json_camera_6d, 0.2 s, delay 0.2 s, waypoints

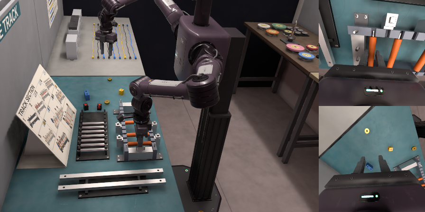R -299 -300 1697, -8 84 53, 93 25 -26, 40. L -86 162 1311, -8 84 54, -17 -54 82, 22. Base. Camera 898, 8 -84 -53
{"right": {"position": [-0.299, -0.300, 1.697], "rotation": [0.350, -0.475, 0.808, 0.933, 0.253, -0.255], "gripper": 0.040}, "left": {"position": [-0.086, 0.162, 1.311], "rotation": [-0.983, 0.024, -0.183, -0.167, -0.541, 0.824], "gripper": 0.022}, "base": [0.000, 0.000, 0.000]}

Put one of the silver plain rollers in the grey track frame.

{"right": {"position": [-0.299, -0.300, 1.697], "rotation": [0.349, -0.474, 0.808, 0.933, 0.252, -0.256], "gripper": 0.040}, "left": {"position": [-0.086, 0.151, 1.304], "rotation": [-0.983, 0.024, -0.183, -0.167, -0.542, 0.824], "gripper": 0.022}, "base": [0.001, -0.001, 0.001]}
